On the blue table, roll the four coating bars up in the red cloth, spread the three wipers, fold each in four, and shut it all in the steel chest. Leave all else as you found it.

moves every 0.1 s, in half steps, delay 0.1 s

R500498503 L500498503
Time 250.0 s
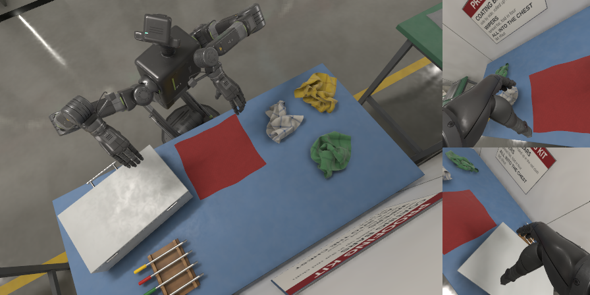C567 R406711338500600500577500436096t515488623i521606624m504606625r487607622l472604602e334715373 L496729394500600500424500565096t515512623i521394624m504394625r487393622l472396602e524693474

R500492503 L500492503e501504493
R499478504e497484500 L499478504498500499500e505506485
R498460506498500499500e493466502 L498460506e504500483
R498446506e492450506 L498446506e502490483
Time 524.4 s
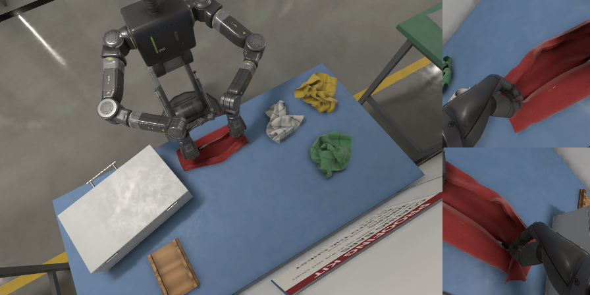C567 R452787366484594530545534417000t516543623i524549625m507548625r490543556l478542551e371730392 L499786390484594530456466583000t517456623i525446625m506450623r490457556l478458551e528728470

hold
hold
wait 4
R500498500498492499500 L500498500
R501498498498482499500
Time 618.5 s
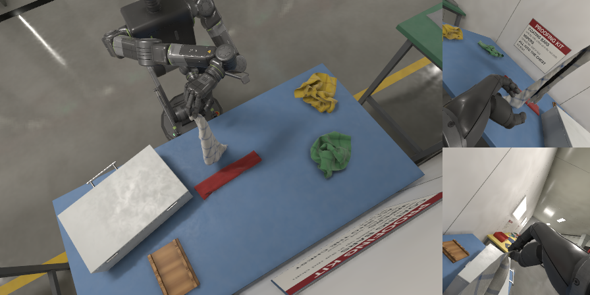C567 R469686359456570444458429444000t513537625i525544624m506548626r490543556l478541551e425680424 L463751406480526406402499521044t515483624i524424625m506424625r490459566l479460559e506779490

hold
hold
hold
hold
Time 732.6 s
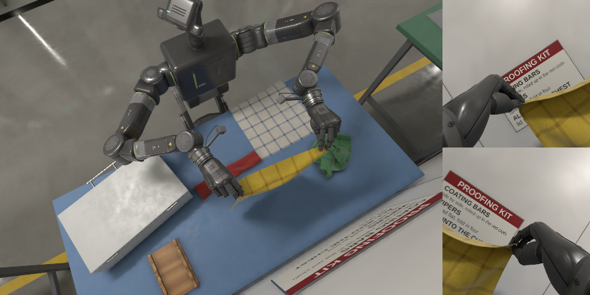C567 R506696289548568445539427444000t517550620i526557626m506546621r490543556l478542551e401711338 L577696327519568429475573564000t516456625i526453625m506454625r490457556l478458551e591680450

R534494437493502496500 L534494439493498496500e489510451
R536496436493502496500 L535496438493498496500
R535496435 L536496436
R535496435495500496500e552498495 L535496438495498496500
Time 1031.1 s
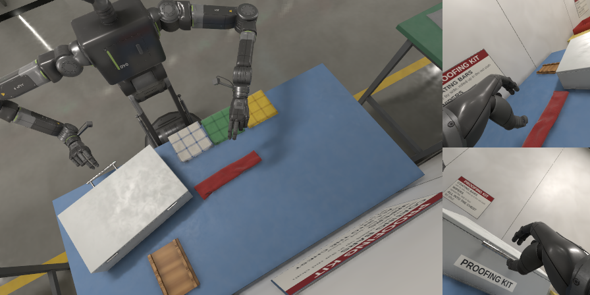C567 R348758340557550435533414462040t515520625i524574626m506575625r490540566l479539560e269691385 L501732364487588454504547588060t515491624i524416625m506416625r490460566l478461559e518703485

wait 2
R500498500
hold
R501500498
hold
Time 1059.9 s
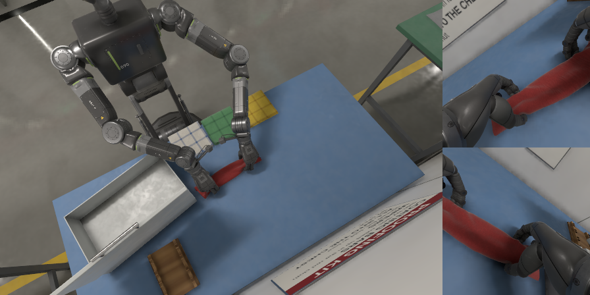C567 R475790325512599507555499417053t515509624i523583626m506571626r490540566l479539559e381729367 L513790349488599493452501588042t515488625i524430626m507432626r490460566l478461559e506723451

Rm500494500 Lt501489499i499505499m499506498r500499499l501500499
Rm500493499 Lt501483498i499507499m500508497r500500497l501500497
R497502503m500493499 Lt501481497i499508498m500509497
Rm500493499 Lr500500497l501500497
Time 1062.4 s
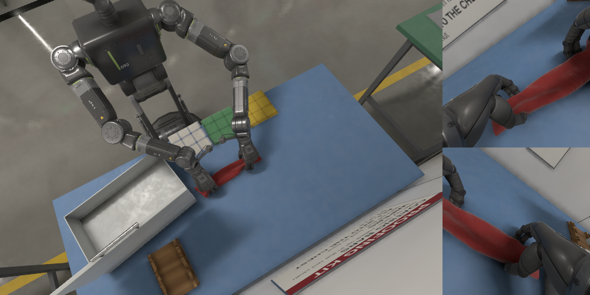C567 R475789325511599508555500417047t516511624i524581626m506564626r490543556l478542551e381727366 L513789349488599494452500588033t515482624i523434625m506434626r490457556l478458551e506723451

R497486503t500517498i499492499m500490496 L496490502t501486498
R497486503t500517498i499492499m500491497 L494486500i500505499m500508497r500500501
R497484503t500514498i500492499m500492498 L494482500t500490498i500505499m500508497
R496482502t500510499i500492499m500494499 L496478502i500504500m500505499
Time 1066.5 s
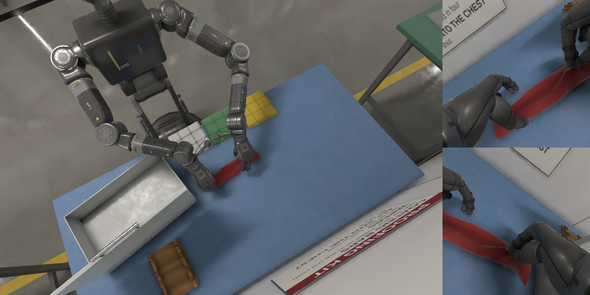C567 R475779326512599507555500417000t517540625i523550626m506549627r490543556l478542551e378724362 L508782349488599494452500588077t515499625i524407626m507407626r490460566l479461560e507721451

R496484502 L493496499
R499484502 L493494499
R499486502 L490494499
R499486502 L490494499
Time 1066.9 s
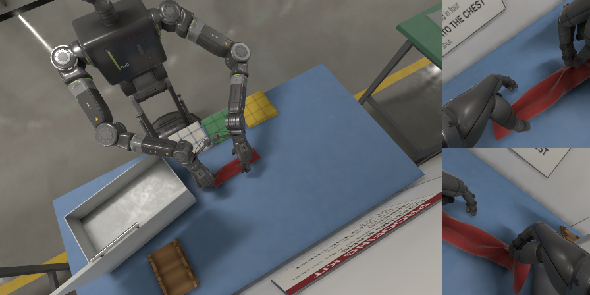C567 R475777327512599508556500417000t517540625i523551626m506549627r490543556l478542551e378724362 L507781348488599494452500588084t515503625i524404626m507404625r490460566l479461560e507721451

R497484500 L492496501
hold
R496490502
R497494503 L497498500
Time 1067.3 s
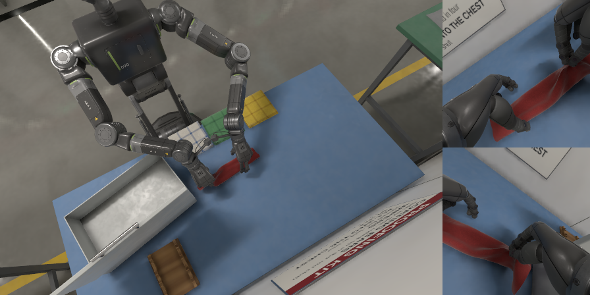C567 R475775327512599508556500417000t517540625i523551626m506549627r490543556l478542551e378723361 L506781348488599494452500588084t515503625i524404626m507404625r490460566l479461560e507721451

hold
hold
hold
hold
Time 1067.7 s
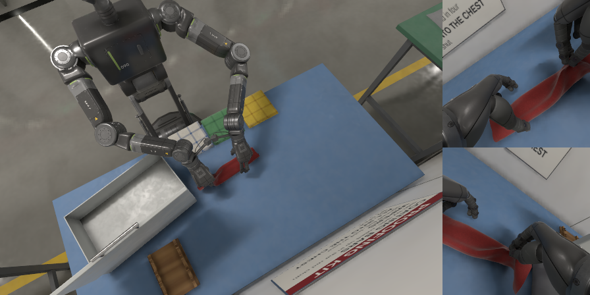C567 R475775327512599508556500417000t517540625i523551626m506549627r490543556l478542551e378723361 L506781348488599494452500588084t515503625i524404626m507404625r490460566l479461560e507721451

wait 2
R497492500 L496504502t500502500i500498500m500498500
R497490500 L493512502500498500500
R497488500 L493516502500496500500
R496488502 L493516499
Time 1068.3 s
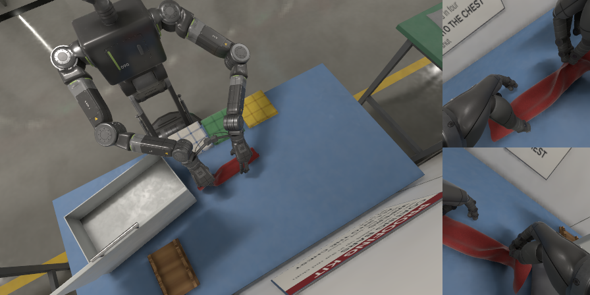C567 R475774327512599508556500417000t517540625i523551626m506549627r490543556l478542551e378723361 L505784348488599494451500587088t515505625i524402626m507402625r490460566l479461560e506722451

R496486502 L494514500498498499500
R497486500 L493514502498496499500
R497488500 L493514502
R496488502 L492516501500498500500
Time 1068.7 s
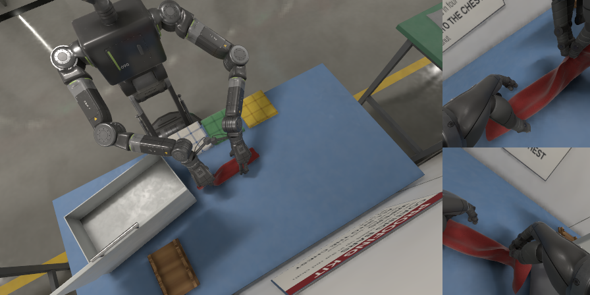C567 R475772327512599508556500417000t517540625i523551626m506549627r490543556l478542551e378722361 L504787348488599493449500586088t515505625i524402626m507402625r490460566l479461560e505724450

R496488502 L494516500500498500500
R497488500 L494514500500496500500
L494508500
hold
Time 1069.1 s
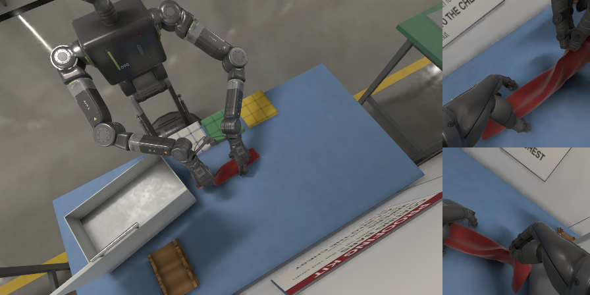C567 R475771327512599508556500417000t517540625i523551626m506549627r490543556l478542551e377722361 L504790348488599492447500585088t515505625i524402626m507402625r490460566l479461560e504726450

hold
hold
hold
hold
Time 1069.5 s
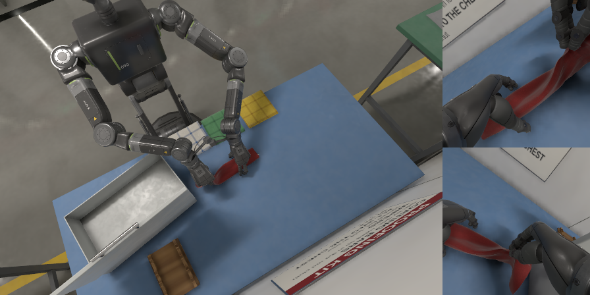C567 R475771327512599508556500417000t517540625i523551626m506549627r490543556l478542551e378722361 L504790348488599492447501585088t515505625i524402626m507402625r490460566l479461560e504726450

R496496499
hold
Lm499500500
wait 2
Lt500496500i500504500m500505500
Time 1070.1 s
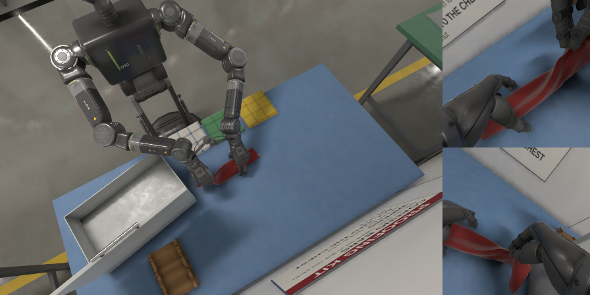C567 R475771326512599508556500417000t517540625i523551626m506549627r490543556l478542551e377722361 L504790348488599492447501585084t515503625i524404626m506403625r490460566l479461560e504726450

L499500502
Lt500496500i500503500m500506501
Lt500497500i500503500m500506501
Lt500497500i500503500
Lt500497500i500503500m500505500
Lt500497500i500503500m500505500
Lt500497500i500503500m500505500
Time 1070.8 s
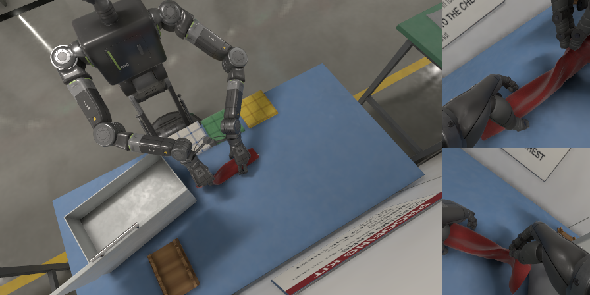C567 R475771326512599508556500417000t517540625i523551626m506549627r490543556l478542551e377722360 L504790347488599492447501585072t515497625i524410626m506408625r490460566l479461560e504726450

Lt500497500i500503500m500505500
Lt500497499i500503499m500505500
Lt500497500i500503500m500505501
Lt500496500i500505500m500505500
Lt500495500i500505500m500505500
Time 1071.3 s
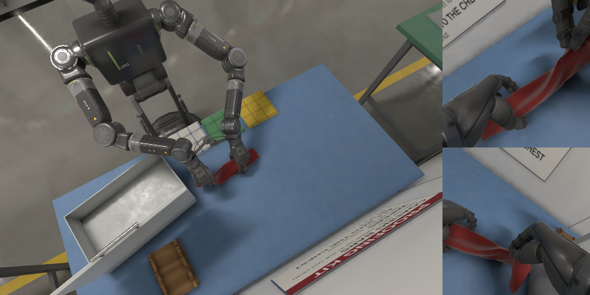C567 R475771326512599508556500417000t517540625i523551626m506549627r490543556l478542551e377722360 L504790347488599492447501585063t515492625i524415626m507413625r490460566l479461560e504726450

Li500505500m500505500
Lt500496500i500505500m500505500
Lt500496500i500505500
Lt500496500i500505500m499505500
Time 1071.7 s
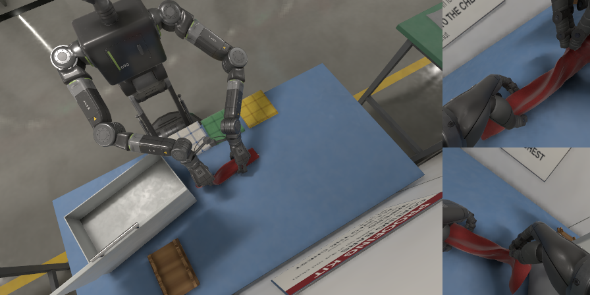C567 R475771326512599508556500417000t517540625i523551626m506549627r490543556l478542551e377722360 L504790347488599492447501585053t515487624i524421625m507417625r490460566l479461560e504726450

Lt500496500i500505500m499505500
Lt500496500i500505500
Lt500496500i500505500m500505500
Lt500496500i500506500
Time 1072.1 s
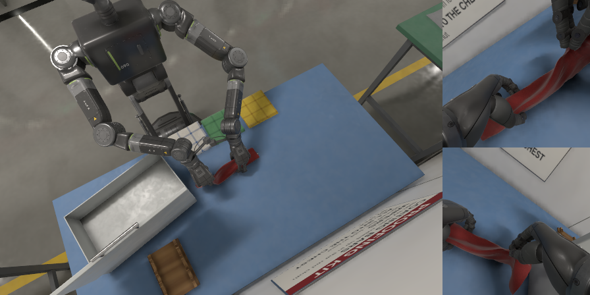C567 R475771326512599508556500417000t517540625i523551626m506549627r490543556l478542551e377722360 L504790347488599492447501585044t515483624i524425626m506422625r490460566l479461560e504726450

Lt500496500i500506500m500504501
Lt500496500i500507500m500504501
Lt500495500i500507500m500505501
Lt500495500i499508499m500505500
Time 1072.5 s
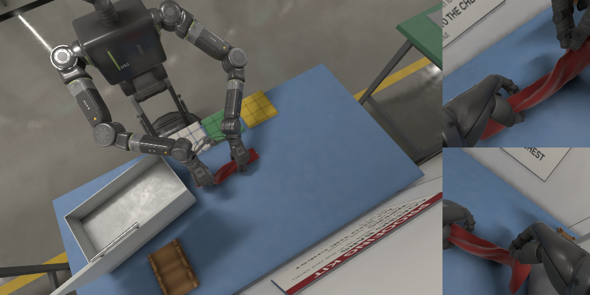C567 R475771326512599508556500417000t517540625i523551626m506549627r490543556l478542551e377722360 L504790347488599492447501585036t515479625i524430626m506426626r490460566l479461560e504726450

Lt500495500i499509499m500506500
Lt500494500i499504499m500506500
Lt500498500m500505500
Lt500498499m500506500
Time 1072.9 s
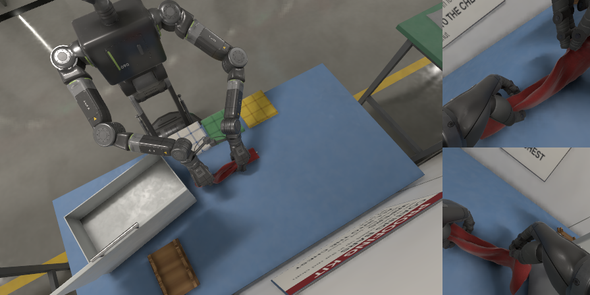C567 R475771326512599508556500417000t517540625i523551626m506549627r490543556l478542551e377722360 L504790347488599492447501585033t515479625i524431626m506431626r490460566l479461560e504726450

Lm500506500
Lm500506499
Lm500507499
Lt500498499
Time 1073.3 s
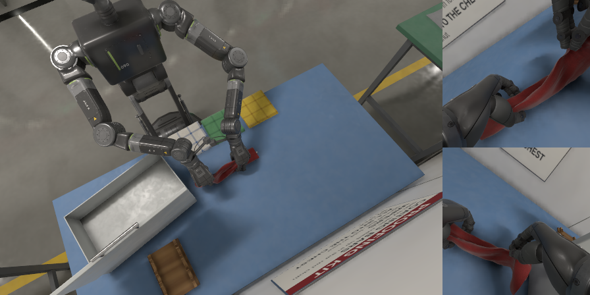C567 R475771326512599508556500417000t517540625i523551626m506549627r490543556l478542551e377722361 L504790347488599492447501585032t515480625i524433626m507434626r490460566l479461560e504726450

Lm500502499
Lt501486497i499507498m499506497r500500499l500500499
Lt502475494i499512496m499511495r500500497l500500497
Lt503468491i498515495m499515494l501500497
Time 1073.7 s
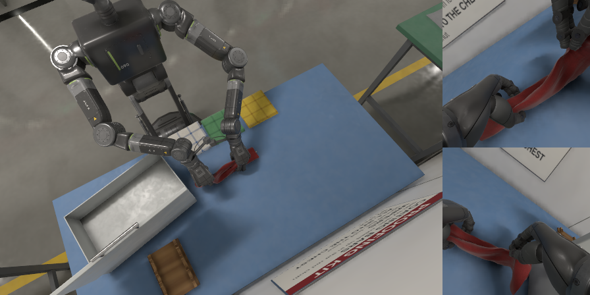C567 R475771326512599508556500417000t517540625i523551626m506549627r490543556l478542551e377722361 L504790347488599492447501585031t515480624i524434625m506435625r490460565l479461559e504726450

Lr500500497
Lr500500497l501499497
Li499511497m499512495
Lt501485495i499508498m499510496r500500497l500500498
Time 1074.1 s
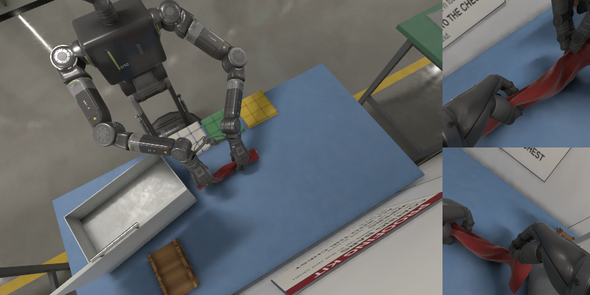C567 R475771327512599507556500417000t517540625i523551626m506549627r490543556l478542551e378721361 L504789347488599492447501585010t516465621i523441624m506440624r491460561l480460555e504726450

Lt501484495i499509498m499511497r499500497l500500498
R499498502 Lt501482494i499511497m500512496l500500498
L497510503t502479492i499512496m500513495r500499498l500499498
Li498512496m500513495
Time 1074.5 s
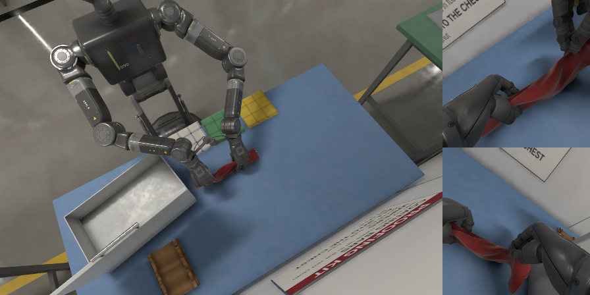C567 R475771327512599507556500417000t517540625i523551626m506549627r490543556l478542551e378721361 L504789347488599492447501585009t517466622i524442625m507442624r490460558l479460553e504726449

Lt501478492m499513495r500499499l500499499
Li497512496r499499499l500499499
Li498513495m498513494
Lt502477491m499514494r500499499l500499499
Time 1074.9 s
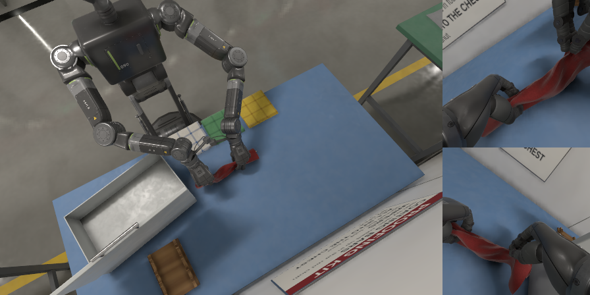C567 R475771327512599507556500417000t517540625i523551626m506549627r490543556l478542551e378722361 L504789347488599492447501585009t516466622i523442625m506443625r490458557l478459551e504726449

Lt502476491m499514494r500498499
Li498513495
hold
Li497514495
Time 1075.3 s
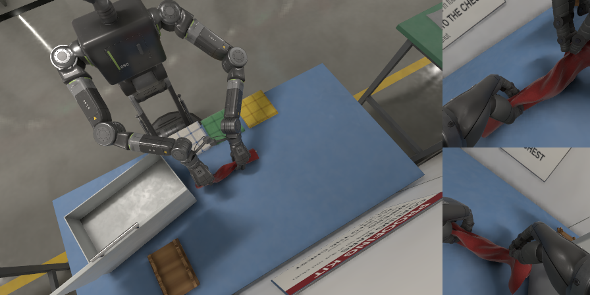C567 R475771327512599507556500417000t517540625i523551626m506549627r490543556l478542551e378722361 L504789347488599492447500585008t516467623i524443625m506443625r490457556l478458551e504726449

hold
Lm499514494
Lt502475490
hold
Lt502472489i498515494m499515493
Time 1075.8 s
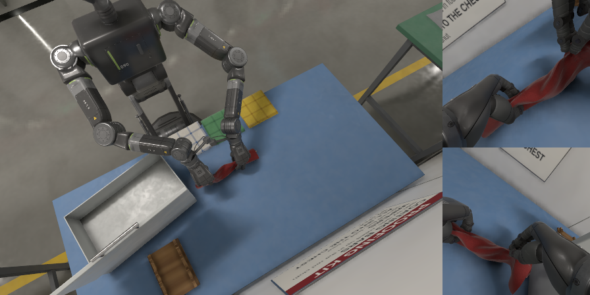C567 R475771327512599507556500417000t517540625i523551626m506549627r490543556l478542551e378722361 L504789347488599492447501585008t516467623i523443625m506443625r490457556l478458551e504725449

L496510505t503470487i498516493m499516491
L496508505t503469487i497517493m498517492
L496504505
L495500503t502468486
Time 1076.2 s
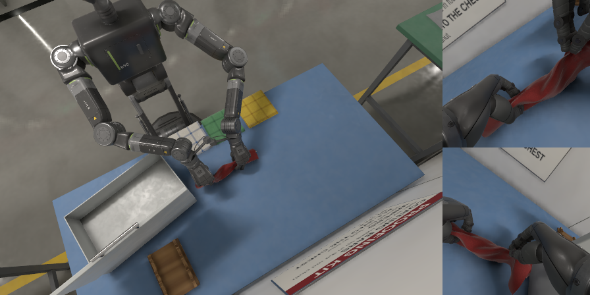C567 R475771327512599508556500417000t517540625i523551626m506549627r490543556l478542551e378722361 L504788347488599492447500585008t517467623i524444625m510444625r490457556l478458551e504725449

L496498502t502467486i496518493m495518491
L496496502
R496494502 L496492502i496518492
L496488502t503466485i495519492m497519490
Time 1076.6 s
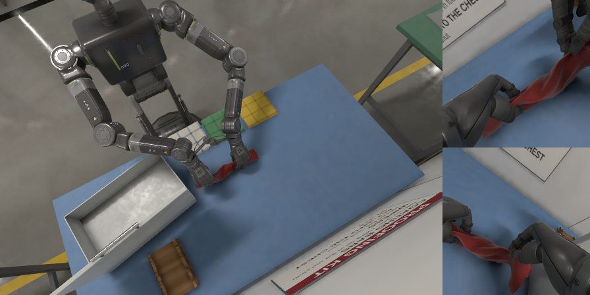C567 R475771327512599508556500417000t517540625i523551626m506549627r490543556l478542551e377722360 L504788347488599493447500585008t517467624i525444626m507444626r490457556l478458551e505725450

R497494500 L497484500t502468486i495518492m498518491
R497494500 L497482500t501475491i498514495m498514494r500500499
L497488503t501482494i501510497m498509496
L497486500i500510496m499510495r500500501
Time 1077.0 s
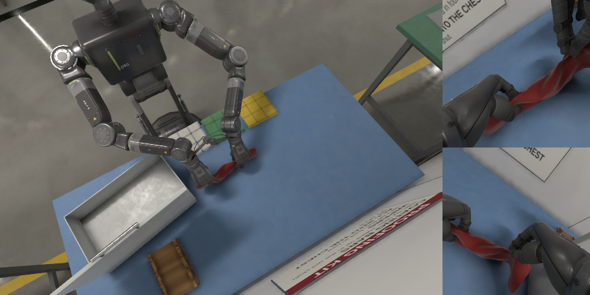C567 R475770326512599508556500417000t517540625i523551626m506549627r490543556l478542551e377721360 L504786348488599493447500585001t516464624i523447626m506448625r490457555l478458551e505724450

R496494502 L497482500i498509496r500500501
R496492502 L497480500t501479493i497511496m499511495
L497480500t501477491i497512495m498511494e505486497
L497480500t501476490i497513495m497512494
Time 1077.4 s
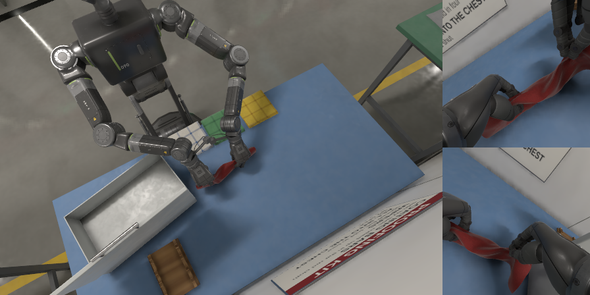C567 R475770326512599507556500417000t517540625i523551626m506549627r490543556l478542551e377721360 L504784348488599493447500585001t517464624i523447626m508449625r490457556l478458551e506723450

L497480500t501474489i498514494m497513493l500500501
R497496500 L497480500t502473489i498515494m499513493
Lt503472488m501513493
Lt502471487m498514492
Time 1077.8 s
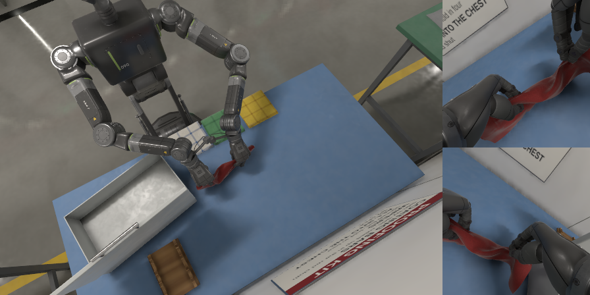C567 R475770326512599508556500417000t517540625i523551626m506549627r490543556l478542551e377721360 L504781347488599493447500585000t518464625i526449626m508450625r490457556l478458551e507722450

R497496503 Lt501469486i493515494m496515492
Lt501468485i493515493
Lt502467484i495517492m497516490
Lt503466484i498518492m498516490
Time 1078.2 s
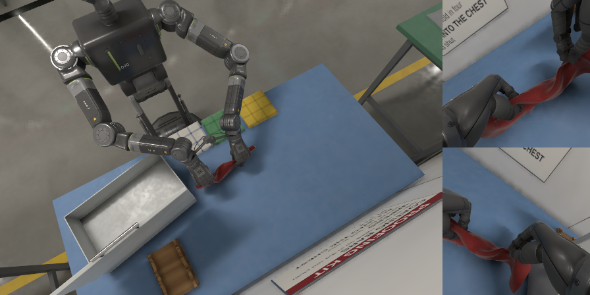C567 R475770327512599508556500417000t517540625i523551626m506549627r490543556l478542551e377721360 L504781347488599493447500585000t516464624i520448626m506451625r490457556l478458552e507722450

Lt504465483i499519491m498516490
Ll501500499
Li494518492r500500499
Lm498517490
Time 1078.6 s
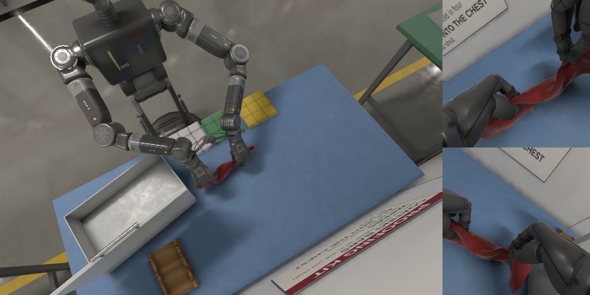C567 R475770327512599508556500417000t517540625i523551626m506549627r490543556l478542551e377721360 L504781347488599493447500585000t516464625i524449626m506451626r490457556l478458551e507722450

hold
hold
Lt503464483
hold
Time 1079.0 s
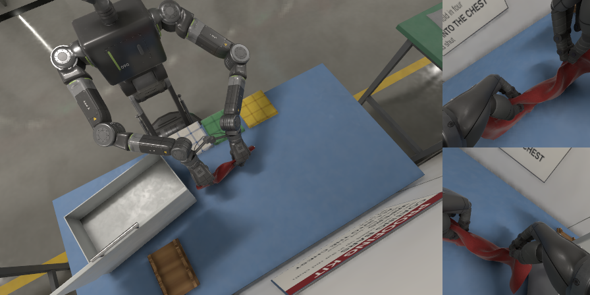C567 R475770327512599508556500417000t517540625i523551626m506549627r490543556l478542551e377721360 L504781347488599493447500585000t517464625i525449626m507451626r490457556l478458551e507722450

hold
Lm497517489
L496492502
R496496502 L496488502
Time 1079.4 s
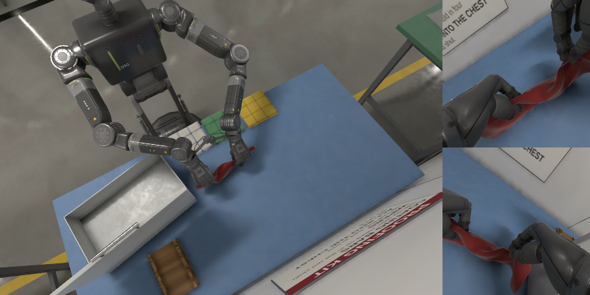C567 R475770326512599508556500417000t517540625i523551626m506549627r490543556l478542551e377721360 L503781347488599493447500585000t517464625i525449626m507451626r490457556l478458551e507722450

R495494503 L497484503t503463482
L497480503
R495494503 L496480505
L495480503
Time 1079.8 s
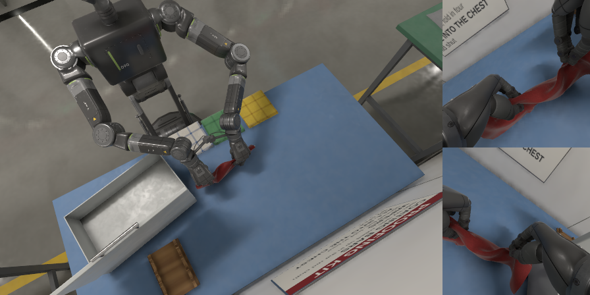C567 R475769327512599507556500417000t517540625i523551626m506549627r490543556l478542551e377721360 L503779348488599493447500585000t517464625i525449626m507451626r490457556l478458551e507721451

R496494502 L496482502i493518491
R497494503 L496480502
R496494505 L497480503
R496494505 L497480503
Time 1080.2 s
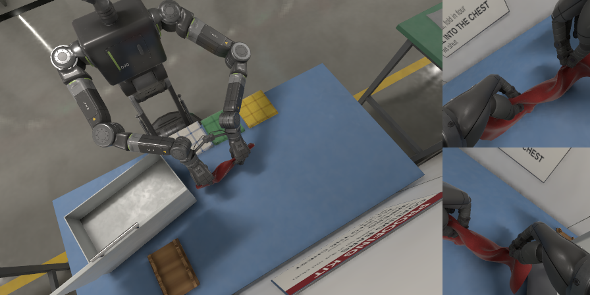C567 R475769327512599508556500417000t517540625i523551626m506549627r490543556l478542551e377721360 L503776348488599493447500585000t517464625i524449626m507451626r490457556l478458551e508720451

R495494503 L497480503
R495494503 L495480503
L495482503
hold
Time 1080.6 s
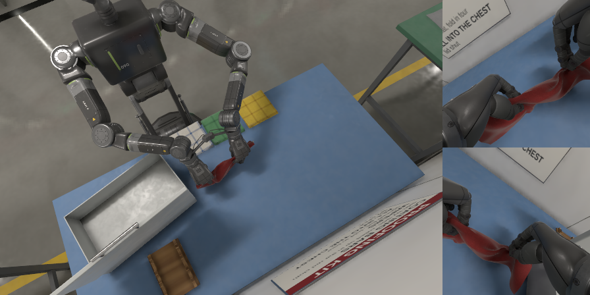C567 R474768327512599507556500417000t517540625i523551626m506549627r490543556l478542551e376721360 L503773348488599493447500585000t517464625i524449626m507451626r490457556l478458551e508719451

hold
L499494502
R497496503
hold
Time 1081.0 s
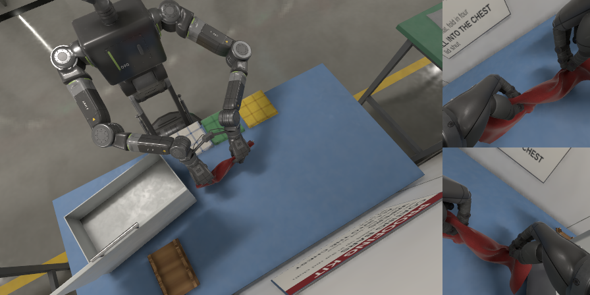C567 R474768328512599508556500417000t517540625i523551626m506549627r490543556l478542551e376721360 L503773349488599493447500585000t517464625i524449626m507451626r490457556l478458551e508719451

hold
hold
L496492502
hold
hold
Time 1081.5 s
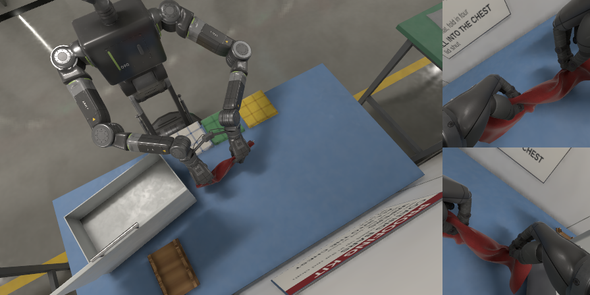C567 R474768328512599508556500417000t517540625i523551626m506549627r490543556l478542551e376721360 L503773349488599493447500585000t517464625i524449626m507451626r490457556l478458551e508719452

hold
hold
hold
R497486503 L495484503
R495476506500498500500 L493472508
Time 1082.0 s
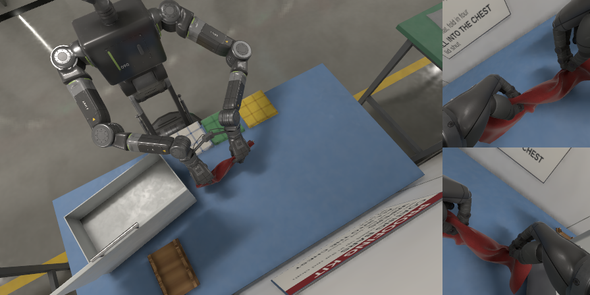C567 R474768328512599508556500417000t517540625i523551626m506549627r490543556l478542551e376721360 L503773349488599493447500585000t517464625i524449626m507451626r490457556l478458551e509719452

R493468508 L495466509
R493470508 L495466509499498502500
R496470507 L495466509
R496472507e501484493 L495466509
